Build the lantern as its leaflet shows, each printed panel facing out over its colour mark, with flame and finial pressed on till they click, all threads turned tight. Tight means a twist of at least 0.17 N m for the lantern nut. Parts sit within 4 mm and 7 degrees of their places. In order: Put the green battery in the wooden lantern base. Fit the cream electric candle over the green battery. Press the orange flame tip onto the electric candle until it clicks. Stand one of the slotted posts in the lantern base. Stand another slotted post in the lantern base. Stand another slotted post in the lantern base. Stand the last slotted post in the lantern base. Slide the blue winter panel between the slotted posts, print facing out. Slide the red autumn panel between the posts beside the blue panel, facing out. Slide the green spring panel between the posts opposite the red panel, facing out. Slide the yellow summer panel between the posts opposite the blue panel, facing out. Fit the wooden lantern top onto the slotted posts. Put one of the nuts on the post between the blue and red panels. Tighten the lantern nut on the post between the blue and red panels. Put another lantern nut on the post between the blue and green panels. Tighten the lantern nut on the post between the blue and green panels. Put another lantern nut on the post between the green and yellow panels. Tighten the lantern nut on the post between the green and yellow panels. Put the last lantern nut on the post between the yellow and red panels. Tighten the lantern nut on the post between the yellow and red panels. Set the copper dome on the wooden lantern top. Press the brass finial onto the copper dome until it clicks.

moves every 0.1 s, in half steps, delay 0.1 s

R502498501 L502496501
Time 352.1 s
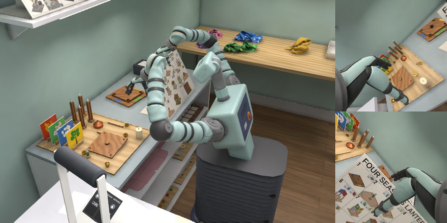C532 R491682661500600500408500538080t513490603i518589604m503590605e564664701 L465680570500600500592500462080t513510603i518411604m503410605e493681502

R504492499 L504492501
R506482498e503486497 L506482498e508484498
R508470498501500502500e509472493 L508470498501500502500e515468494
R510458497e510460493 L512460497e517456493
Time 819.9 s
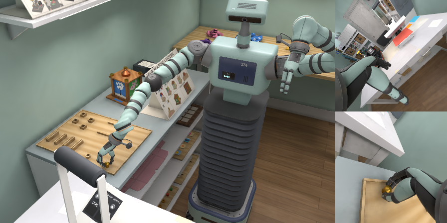C532 R428747526500600500408500462018t513523605i520554605m506554605e481679598 L601627495500600500545500589080t513510603i518411604m503410605e674619533

Rt500508498i499497499m500497499
Rt501516495i499494498m499494497
hold
R503492503i499493497m499492497
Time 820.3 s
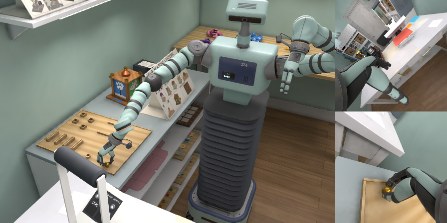C532 R428747525500600500408500462015t513525604i520553605m505553605e481679598 L601627494500600500545500589080t513510603i518411604m503410605e674619533

R503486503i498492498
R501480504
R502478506
R503482503
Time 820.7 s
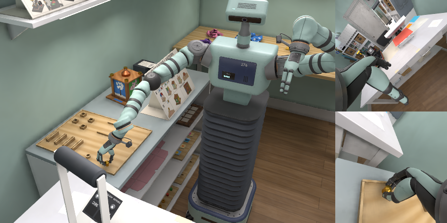C532 R428745526500600500408500462015t513525604i520552606m505553605e480678599 L601627494500600500545500589080t513510603i518411604m503410605e674619533

hold
hold
hold
R504490535500510500500
R508482569500522500500
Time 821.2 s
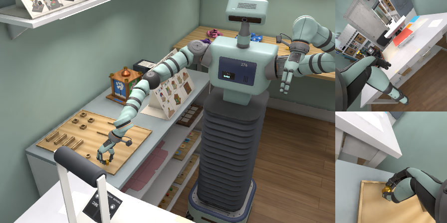C532 R428744525500600500408500462015t513525604i520552606m505553605e479676600 L601627494500600500545500589080t513510603i518411604m503410605e674619533

R508474595500534500500t501515495i499492497e448468580
R509472609500542500500t501517495i499491497m500492497
R511470615501546497500t502519493i499490496m500491496
R511468615501548497500t502520493
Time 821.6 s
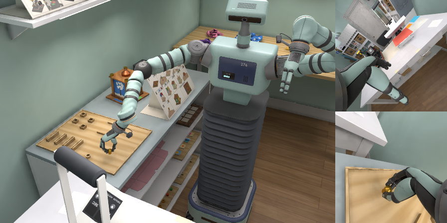C532 R429739544499600500401499484014t513525604i520552606m505553605e468669617 L601627495500600500545500589080t513510603i518411604m503410605e675619533

R508468614502550499500i498490496
R508468612504554499500
R506464612501556497500
R507464614501558497500
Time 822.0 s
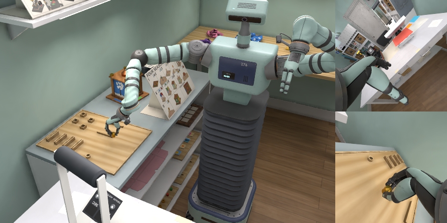C532 R431734565499600499401499517014t513525604i520552605m505552605e463660632 L601627495500600500545500589080t513510603i518411604m503410605e674619533

R507464614503560497500
R504462613504560499500
R504462613502562499500
R504462613502562499500
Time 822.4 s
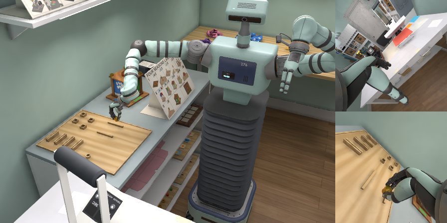C532 R432725593500600500421500561014t513525604i520552605m505552605e462652646 L601627495500600500545500589080t513510603i518411604m503410605e674619533

R504460613502562499500
R504460613501562497500
R503460611501560497500
R503458611502560499500
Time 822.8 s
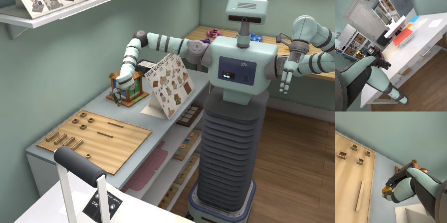C532 R432719614500600499452501588014t513525604i520552605m505552605e465644661 L601627495500600500545500589080t513510603i518411604m503410605e674619533

R503458611502558499500
R504460613502556499500
R504460613502554499500
R505460611502552499500
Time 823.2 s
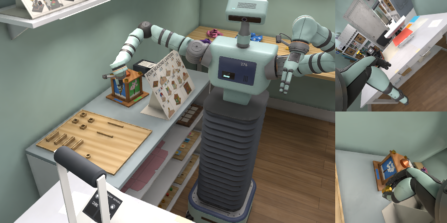C532 R433710638500600499494501600014t513525604i520552605m505552605e471636674 L601627495500600500545500589080t513510603i518411604m503410605e674619533

R506460612502548499500
R506462612500544500500
R505464611500542500500
R506464608502538499500t500514496i499493498m501494498e532482531
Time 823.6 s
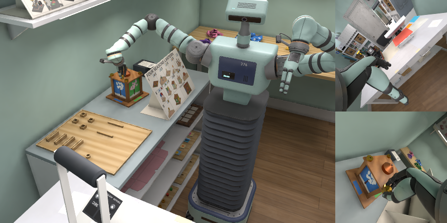C532 R433702665500600499535501594014t513525604i520552605m505552605e480629684 L601627495500600500545500589080t513510603i518411604m503410605e674619533

R507468597502532499500t501516495i499492497m501493497
R506476583500526500500t501518494i498491497m500492497
R505490557500518500500t501520493i498490496m499491496
R505504532503510501500
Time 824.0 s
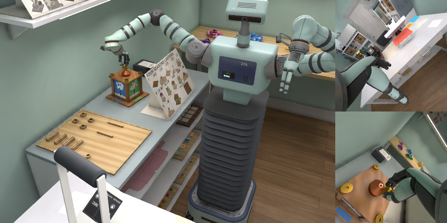C532 R434696687500600499557501582014t512525604i520552605m506553605e486625690 L601627495500600500545500589080t513510603i518411604m503410605e674619533

R503504514t502520493
Rt502514496i499493498m501494498
hold
hold
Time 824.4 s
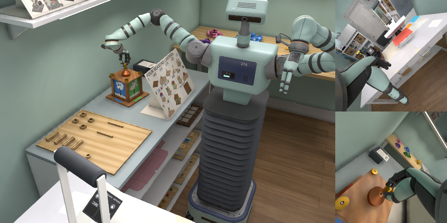C532 R434697691500600500561500579014t512525604i520552605m505553605e486625690 L601627495500600500545500589080t513510603i518411604m503410605e674619533

hold
hold
R504498501
hold
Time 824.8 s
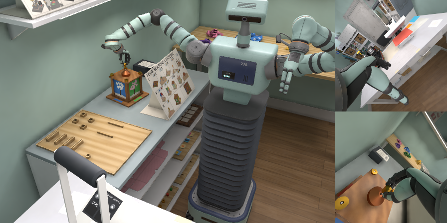C532 R434697691500600500561500579015t512525604i520552605m506553605e486625690 L601627495500600500545500589080t513510603i518411604m503410605e674619533

hold
hold
R506500498
R507504495
R505506496
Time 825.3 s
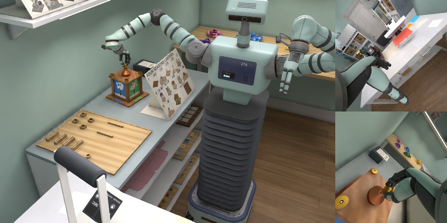C532 R435697690500600500561500579015t512525604i520552605m506553605e486625690 L601627495500600500545500589080t513510603i518411604m503410605e674619533

R504506499
R503506501
R503504501
R503502501
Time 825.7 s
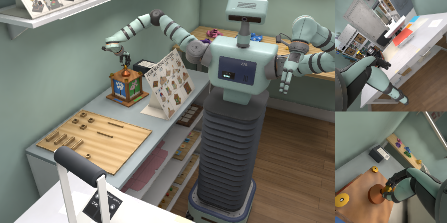C532 R435699690500600500561500579015t512525604i520552605m506553605e486626690 L601627495500600500545500589080t513510603i518411604m503410605e674619533

R503500503
R503500501
hold
hold
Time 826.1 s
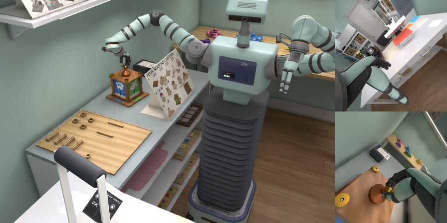C532 R435700690500600500561500579015t512525604i520552605m506553605e485626690 L601627495500600500545500589080t513510603i518411604m503410605e674619533

hold
R503500501
R503504501
R503506501
R503506501
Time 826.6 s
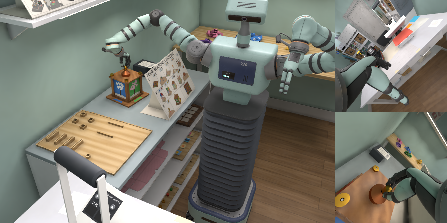C532 R435701690500600500561500579015t512525604i520552605m506553605e485627690 L601627495500600500545500589080t513510603i518411604m503410605e674619533

R504508501t503515495i498492497m499493497
R503510501t503517495i498491497m499492497
Rt503519493i498490496m499491496
Rt502520493i498489497
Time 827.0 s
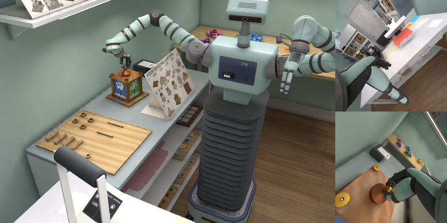C532 R435702690499600500561500579014t513525604i520552605m505552605e485627690 L601627495500600500545500589080t513510603i518411604m503410605e674619533

R503500501
R503494501
R501490502
R503486501
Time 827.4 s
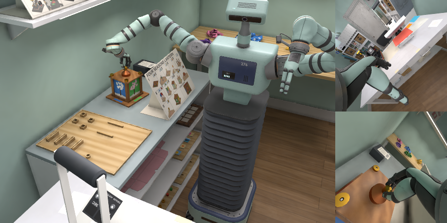C532 R435702690500600500561500579014t513525604i520552605m505552605e485627690 L601627495500600500545500589080t513510603i518411604m503410605e674619533

Rt502514496i498492497m500494498
hold
hold
Ri499492497
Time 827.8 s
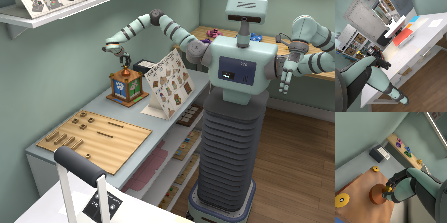C532 R435701690500600500561500579015t513525604i520552605m505552605e485626690 L601627495500600500545500589080t513510603i518411604m503410605e674619533

hold
R503500501
R503504501t500511497i499494498m500496498
R503502501t500504499i499498499m500499499
